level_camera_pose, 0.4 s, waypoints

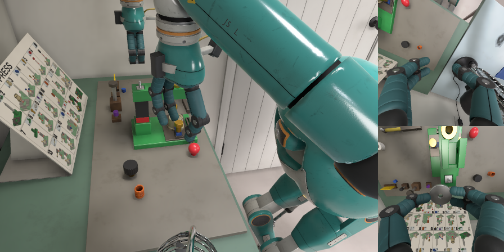R -134 329 732, 0 100 0, 23 0 -97, 33, tips 0 -27 130, 12 23 131, -12 24 130. L -3 274 364, 2 100 2, 60 1 -80, 43, tips 0 31 145, 12 -30 147, -12 -29 146. Base. Camera 599, 3 61 80, 100 -5 0
R466582433500600500523500403033t500500500i500500500m500500500 L499569341502600502560501420043t500500500i500500500m500500500 B500500500

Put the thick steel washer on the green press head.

R469592428500600500522500403019t500506497i500495499m500496499
